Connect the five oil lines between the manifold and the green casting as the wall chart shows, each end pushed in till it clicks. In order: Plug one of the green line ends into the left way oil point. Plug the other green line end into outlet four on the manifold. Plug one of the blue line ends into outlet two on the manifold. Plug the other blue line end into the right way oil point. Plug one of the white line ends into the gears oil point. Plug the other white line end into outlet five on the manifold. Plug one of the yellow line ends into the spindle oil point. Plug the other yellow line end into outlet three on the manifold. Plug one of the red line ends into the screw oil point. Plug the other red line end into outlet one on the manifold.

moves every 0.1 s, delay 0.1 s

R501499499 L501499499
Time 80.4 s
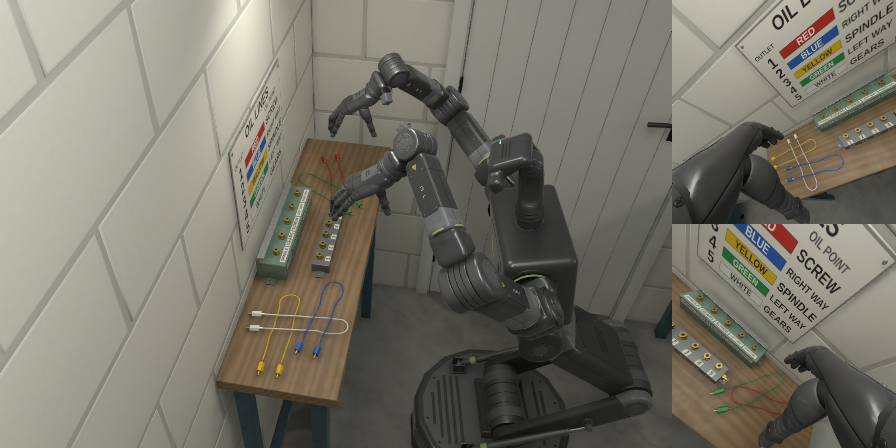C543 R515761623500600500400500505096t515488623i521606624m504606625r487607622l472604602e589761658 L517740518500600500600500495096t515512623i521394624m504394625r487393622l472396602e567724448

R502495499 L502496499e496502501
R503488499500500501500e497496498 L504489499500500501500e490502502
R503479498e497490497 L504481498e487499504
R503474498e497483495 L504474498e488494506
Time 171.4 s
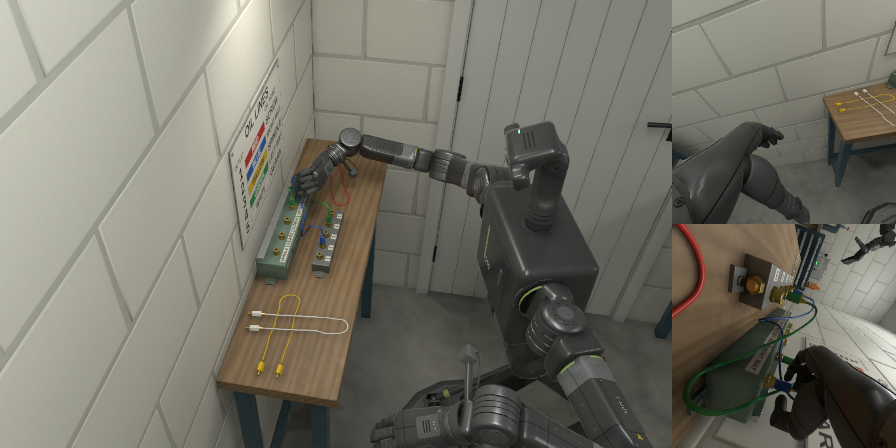C543 R471799609406534491508495400013t517527607i517567607m506544574r490541564l478539559e586791623 L535758391497594534600500507096t515512623i521394624m504394625r487393622l472396602e628751361

hold
Ri500499500r500499501e499506496
Re497512492
R506496500e503510495
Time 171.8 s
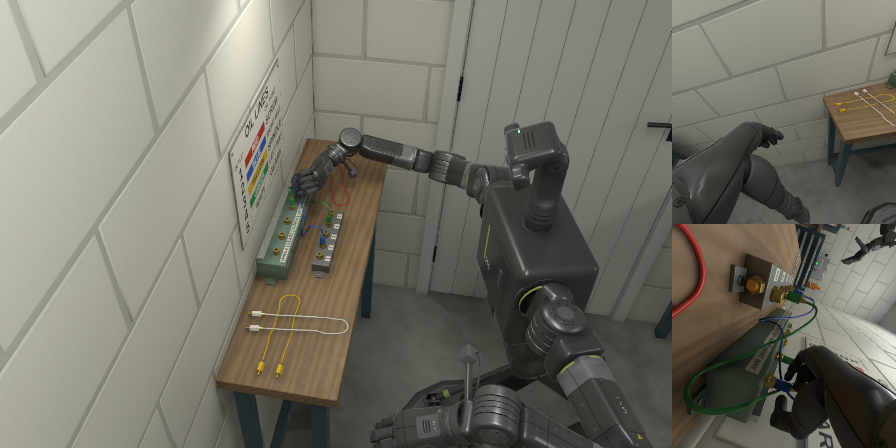C543 R471799609406534491508495400012t517528607i517566608m506544574r490540566l478539559e585793622 L535758391497594534600500507096t515512623i521394624m504394625r487393622l472396602e628751361

R517491501e516503502
R526478501499501499500
R529461498498503499500
R521459486492508498500
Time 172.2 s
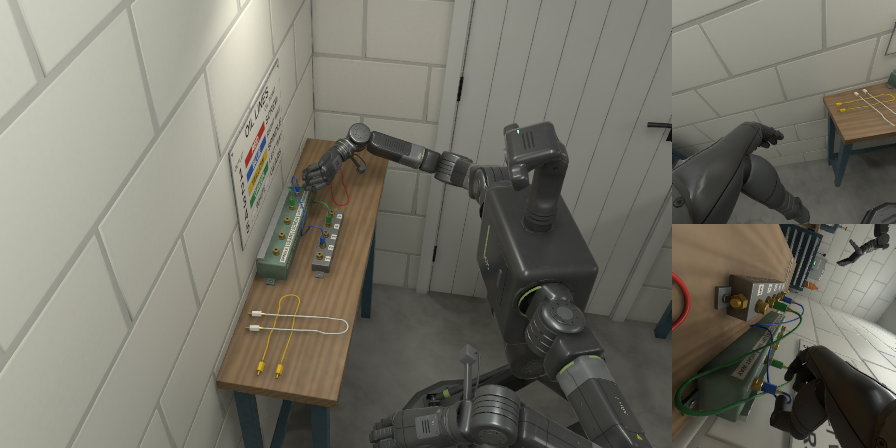C543 R480790609406534492506493400012t517528607i517566608m506544574r490540566l478539559e594792624 L535758391497594534600500507096t515512623i521394624m504394625r487393622l472396602e627751361

R506472469484515496500
R496486463480518495500
R493493467482516497500e511491505
R493497472485514497500e507480510
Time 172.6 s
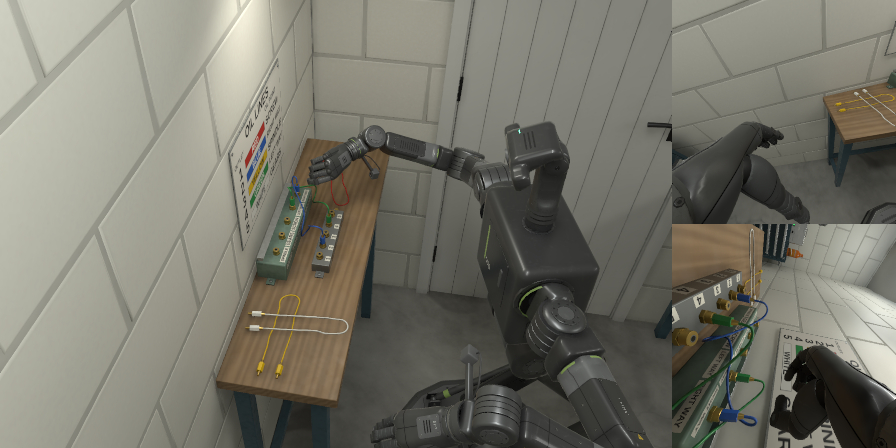C543 R481782596408539505482470406012t517528607i517566608m506544574r490540566l478539559e601790626 L535758391497594534600500507096t515512623i521394624m504394625r487393622l472396602e628751361

R493499476487513497500
R494499479489511498500e497472512
R496498481490508499500e494495502
R496498484491507499500e492526489
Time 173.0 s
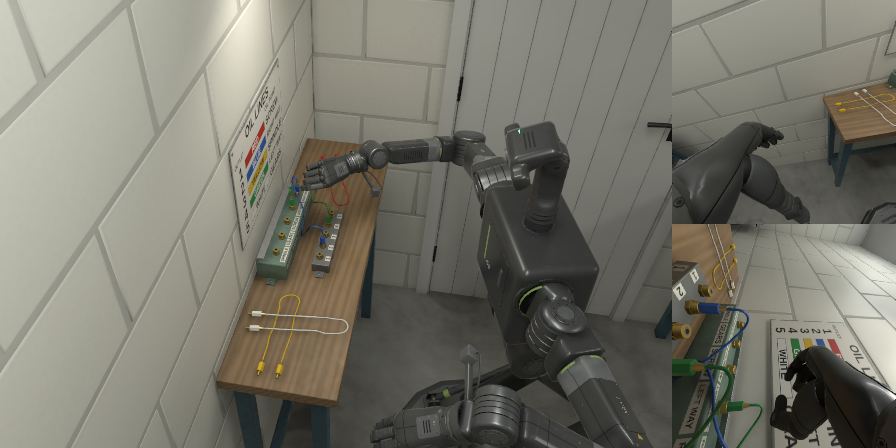C543 R479782586411544513466455417012t517528607i517566608m506544574r490540566l478539559e600781630 L535758391497594534600500507096t515512623i521394624m504394625r487393622l472396602e628751361

R496498486492507498500e489541481
R495498486492508498500e487543477
R495499486492508498500e486537476
R494499481490510498500e480540468
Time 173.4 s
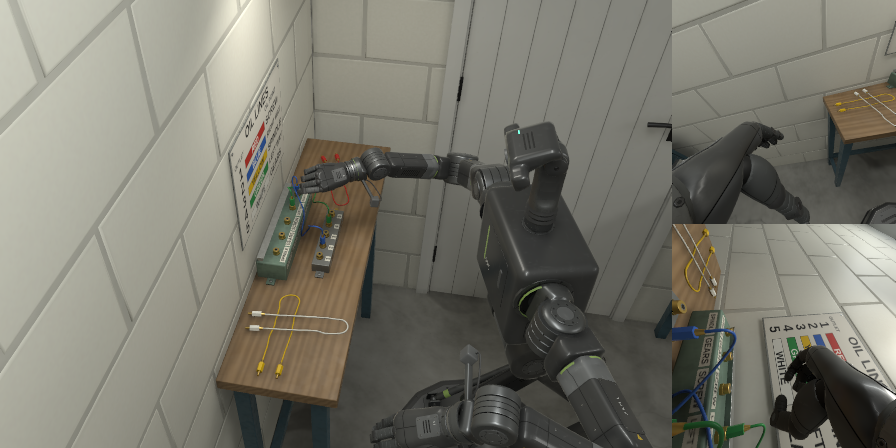C543 R478781580414548517456447428012t517528607i517566608m506544574r490540566l478539559e595797621 L535758391497594534600500507096t515512623i521394624m504394625r487393622l472396602e628751361

R491500470484515496500e467551451
R488498461479521495500e456554434
R487498456476523495500e451549416
R487499455476524495500e455539404
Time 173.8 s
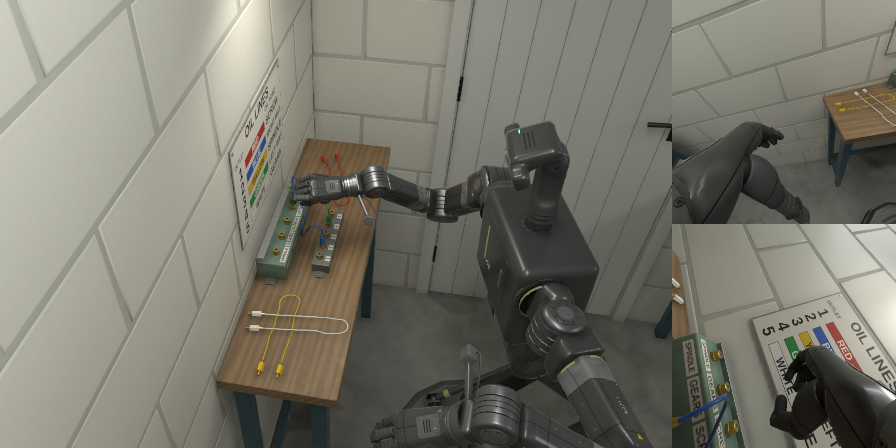C543 R474781566423559523437435457012t517528607i517566608m506544574r490540566l478539559e578818594 L535758391497594534600500507096t515512623i521394624m504394625r487393622l472396602e628751361

R488503456476524495500e461523406
R488504456476524495500e466506425
R488507457476523494500e468494444
R488507458476523494500e468486456
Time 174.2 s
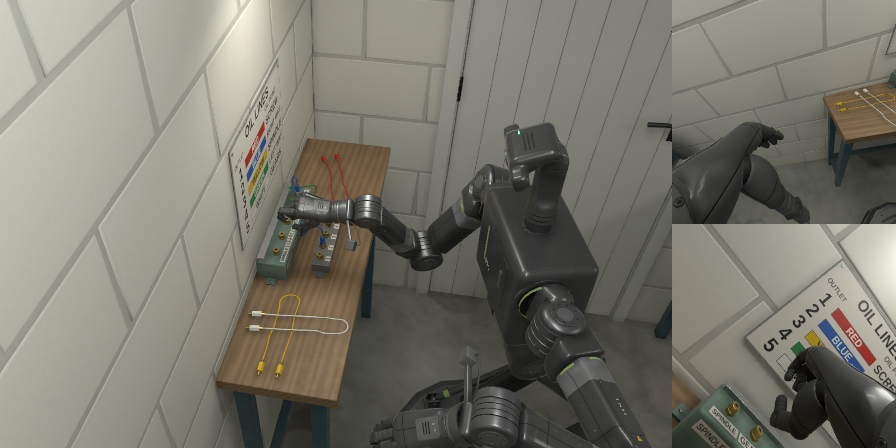C543 R469784547436573524425434505012t517528607i517566608m506544574r490540566l478539559e563823562 L535759391497594534600500508096t515512623i521394624m504394625r487393622l472396602e627751361

R488510459476524495500e469482462
R488511458476524495500e469478465
R488513458476523495500e470475467
R488514458475523494500e472472468
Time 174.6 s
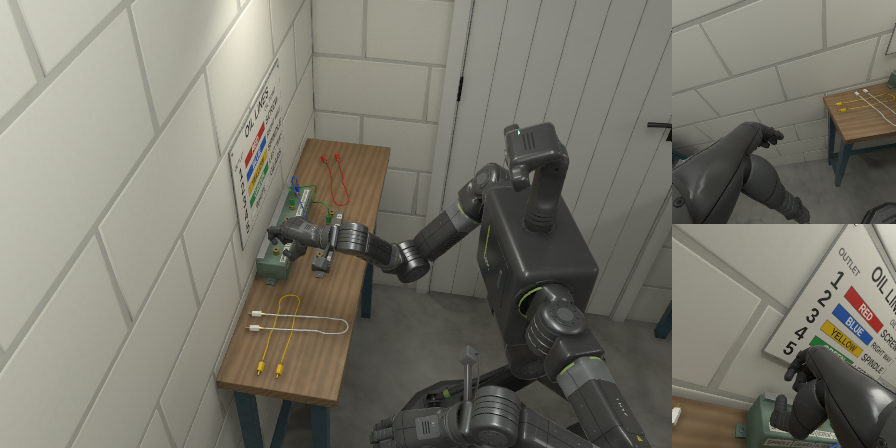C543 R465789528449585515431449552012t517528607i517566608m506544574r490540566l478539559e550814547 L535759391498594534600500507096t515512623i521394624m504394625r487393622l472396602e627751361

R488515460475523494500e475470469
R489515459475523495500e477468469
R489516458475523495500e480466469
R490519461477522495500e484468472
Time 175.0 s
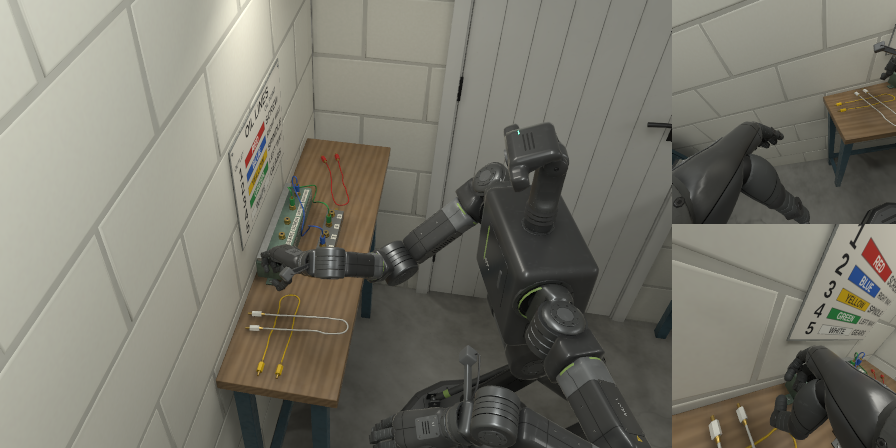C543 R460796509459591499452479585012t517528607i517566608m506544574r490540566l478539559e540801534 L535759391498594534600500507096t515512623i521394624m504394625r487393622l472396602e627751361

R491526466479519495500e489474478
R494532475484515496500e494484487
R497531486490509498500e497494498
R499524496e499501504
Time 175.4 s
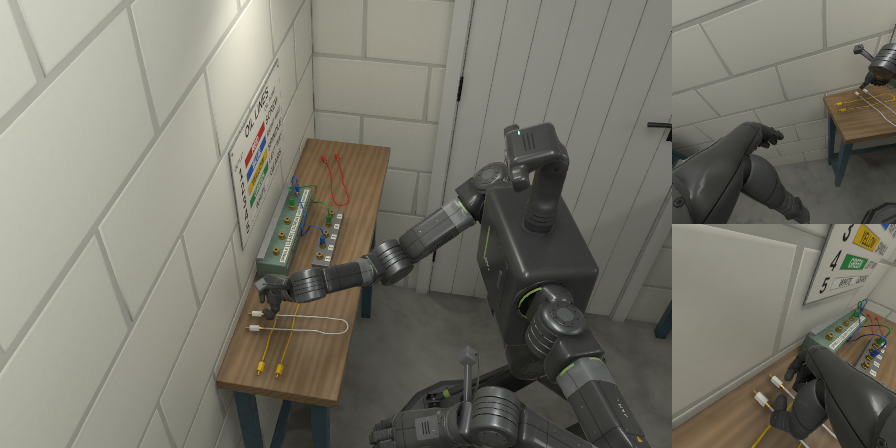C543 R457810497462592487472502596012t517528607i517566608m506544574r490540566l478539559e537794528 L535759391498594534600500507096t515512623i521394624m504394625r487393622l472396602e627751361

R500513501e499502506
R500504501499500500500e498499504
hold
hold
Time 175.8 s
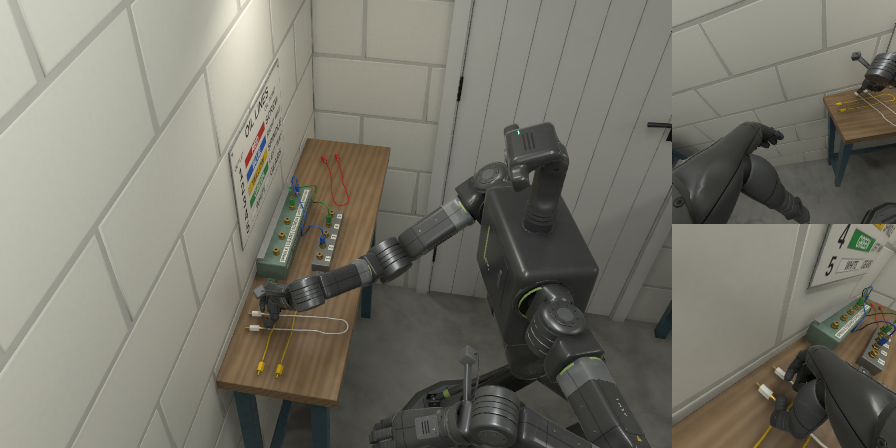C543 R457812497462592486473503596012t517528607i517566608m506544574r490540566l478539559e537794530 L535759391498594534600500507096t515512623i521394624m504394625r487393622l472396602e627751361

hold
hold
R501499502
R502499503
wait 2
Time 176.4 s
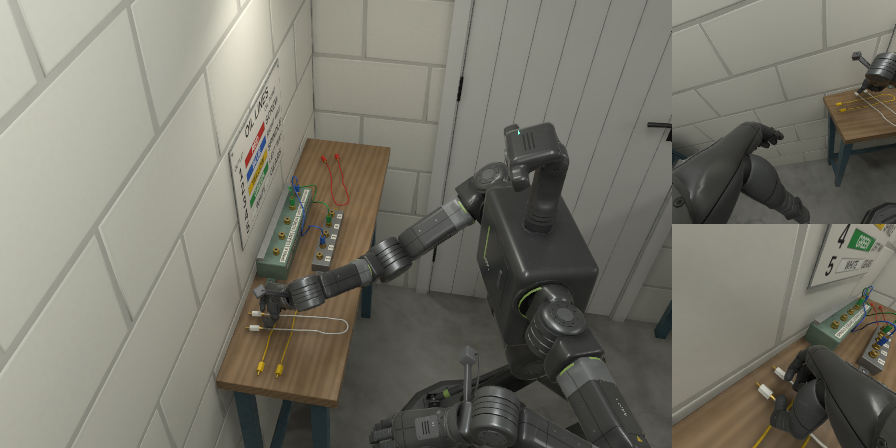C543 R458812497462591486472503596012t517528607i517566608m506544574r490540566l478539559e537794531 L535759391498594534600500507096t515512623i521394624m504394625r487393622l472396602e627751361

hold
R493508498500502500500e495491497
R485518495500503500500e491483494
R485521495500503500500e492483494
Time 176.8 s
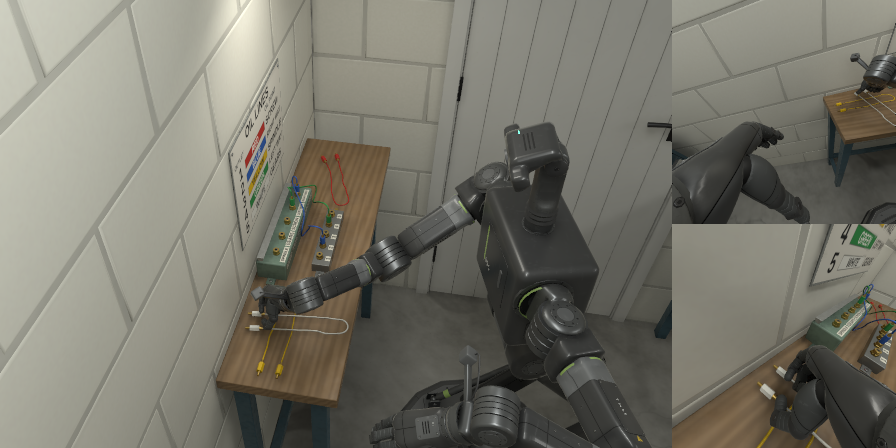C543 R454816496462592487475503597012t517528607i517566608m506544574r490540566l478539559e535791530 L535758391497594534600500507096t515512623i521394624m504394625r487393622l472396602e627751361

R491520497500502500500e495489495
R496517499500501500500e498495497
R500513500e499499499
R501507501
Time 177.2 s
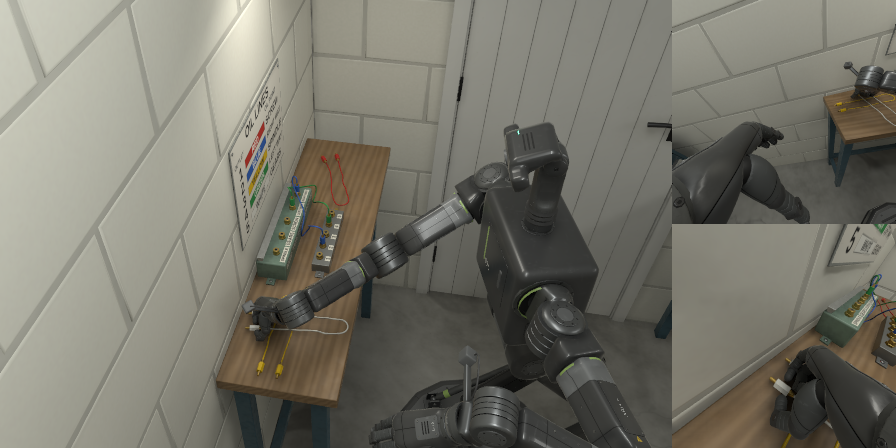C543 R452823495462592488477503597011t517528607i517566608m506544574r490540566l478539559e534788529 L535759391498594534600500507096t515512623i521394624m504394625r487393622l472396602e627751361

R501503501
R501503501
hold
Rt500502500i500498501
Rt500504500i500496501
hold
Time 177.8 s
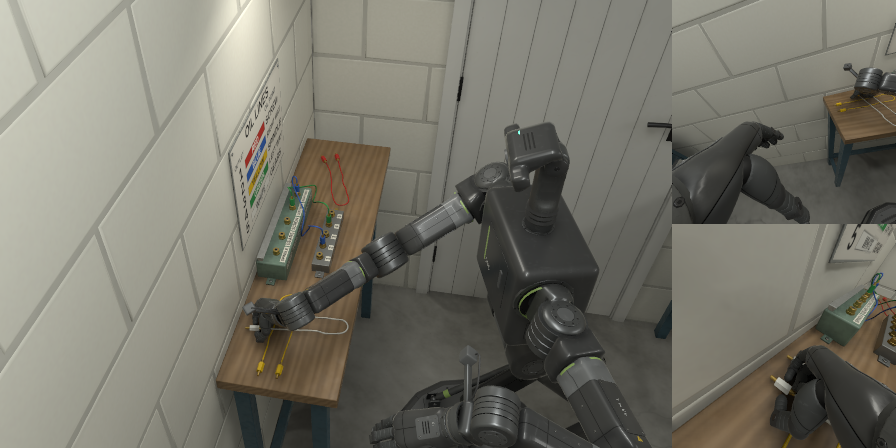C543 R452823495461591488477502597009t518530607i518565607m506544574r490540566l478539559e534788529 L535759391498594534600500507096t515512623i521394624m504394625r487393622l472396602e627751361

Rt500503500i500495501
Rt500502500i501495501
hold
Rt500502498i500496498
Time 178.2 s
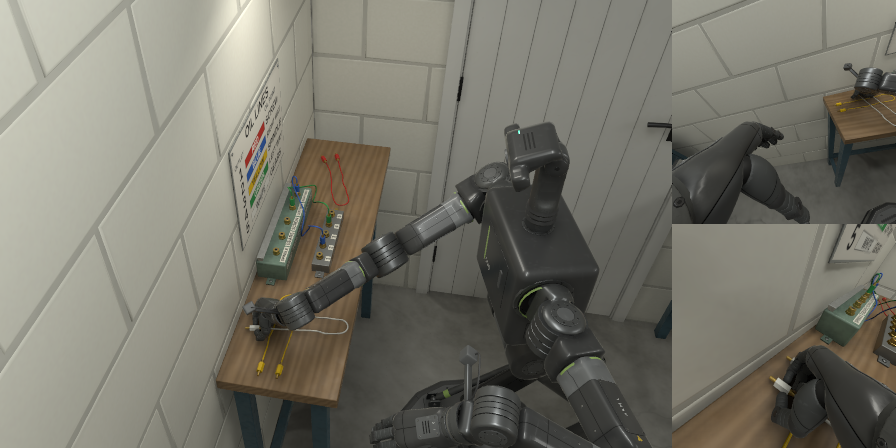C543 R452823495461591489477502597005t518532607i518561608m506544574r490540566l478539559e534788529 L535759391497594534600500507096t515512623i521394624m504394625r487393622l472396602e627751361

Rt501512493i502488493m500500497r500501498l501501498
Rt503521487i504481487r500500497
Rt503522486i504481487m500500497r500500497l501501497
Rt503523486i504480487m500500497r500500497
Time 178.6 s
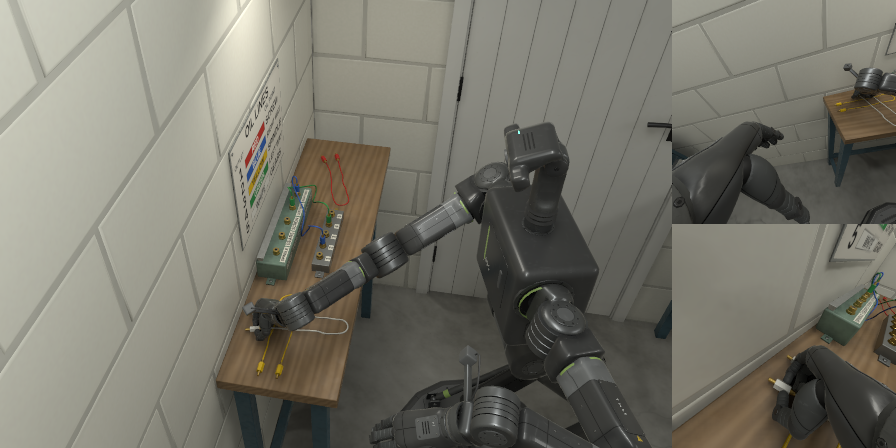C543 R452824495462592488477503597001t518535605i519558606m506544571r490540564l479540557e534788529 L535759391498594534600500507096t515512623i521394624m504394625r487393622l472396602e627751361

R501503501i504480488m500500497r500500497l500500498
R501504501t504522487m500500497r500500497l500500498e499499502
R500497502i504479487m500500497r500500497l500500498e495494504
R500488502e493490506
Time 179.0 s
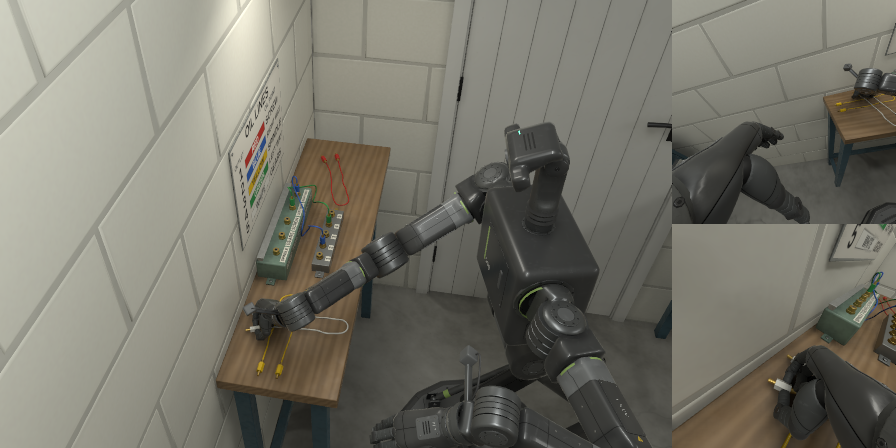C543 R452824495461591488477503597000t517536605i519558606m506544568r490540560l479540555e533787530 L535759391497594534600500507096t515512623i521394624m504394625r487393622l472396602e627751361

R499478502t504520487i504480487m500500497r500501497l500501498e492486505
R500475501t503516490i503484490m500500497l500501498e492484504
R501482501t502512493i502487493r500501497l500501498e494489502
Rt502509495i501490495m500501498r500501498l500501498
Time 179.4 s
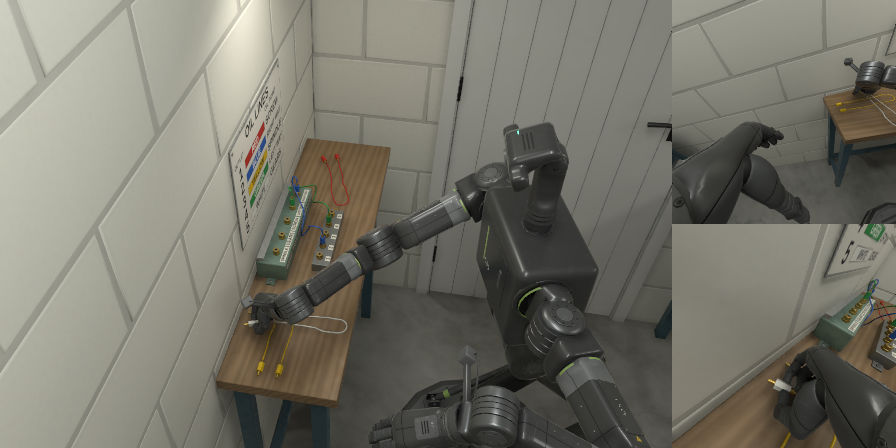C543 R451816495462592488477503597000t517536605i519558607m506544564r490541557l478541552e530782532 L535759391498594534600500507096t515512623i521394624m504394625r487393622l472396602e627751361

Ri500490495
Rm500501499r500502499
hold
R501496501t503510495i502491496
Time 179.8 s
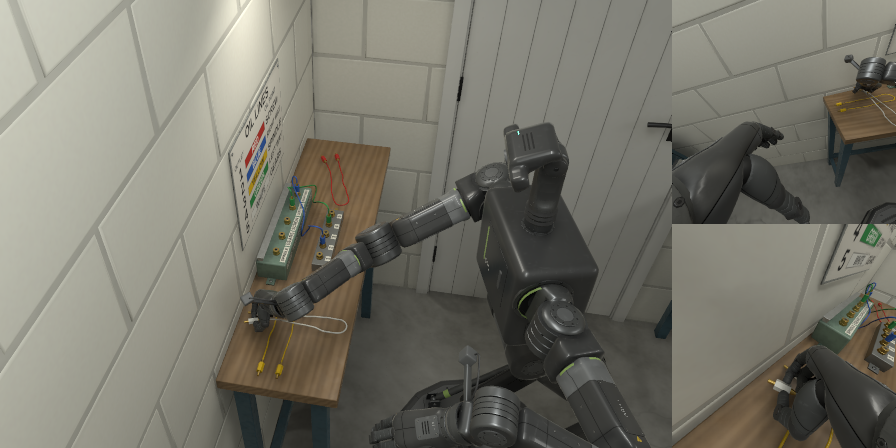C543 R451815495462592488477503597002t517535606i519558607m506545562r490543555l478542550e530782533 L535759391498594534600500507096t515512623i521394624m504394625r487393622l472396602e627751361

R501484503501499500500e495490504
R501470506505496500500t502509495i501493496e490480512
R502463515513488501500e488481523
R504466523520481501500t502508496
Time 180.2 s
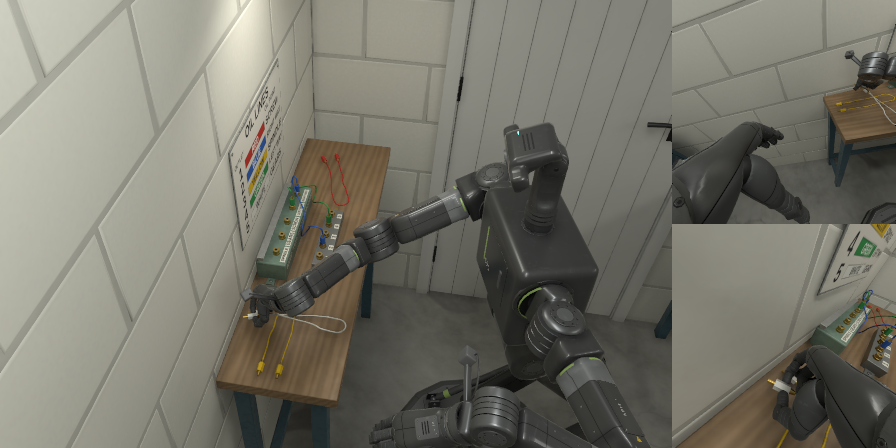C543 R452807497462592491472497596002t518534606i519558607m506545562r490543555l478542550e526776538 L535759391498594534600500507096t515512623i521394624m504394625r487393622l472396602e627751361

R505473528524477501500i501493497
R506483529525476501500t502510495i501491496
R506489529526476501500t502512494i502490495
R506491528526476502500
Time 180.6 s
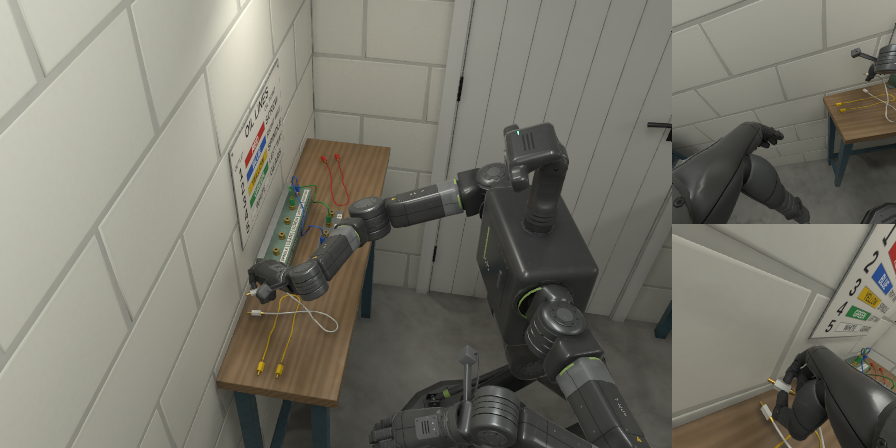C543 R454798509460591511443466575002t518534606i518558607m506545562r490543555l478542550e524775556 L535759391498594534600500507096t515512623i521394624m504394625r487393622l472396602e627751361

R506492528525476502500
R506492530526476501500t502514492i502488494e505486549
R506491530526476501500t502510495i501492496e508482550
R507492529525476501500t502508496i501494497e512482550
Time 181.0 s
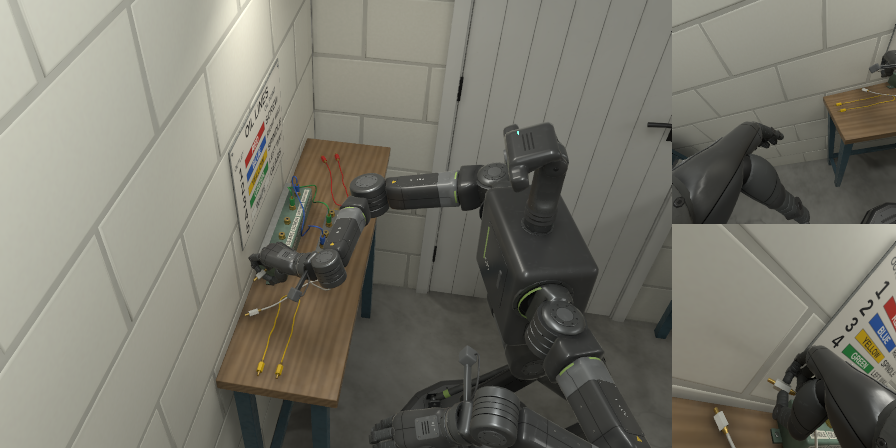C543 R455794521450582529425443532002t518534606i519557607m506545562r490543555l478542550e527769577 L535759391498594534600500507096t515512623i521394624m504394625r487393622l472396602e627751361

R507492529525476501500e517483551
R506492530525476501500t502509496i501493497e521481550
R506492531525476502500t502511494i502491495e526480551
R506492531525475502500t502513493i502489494e530480548
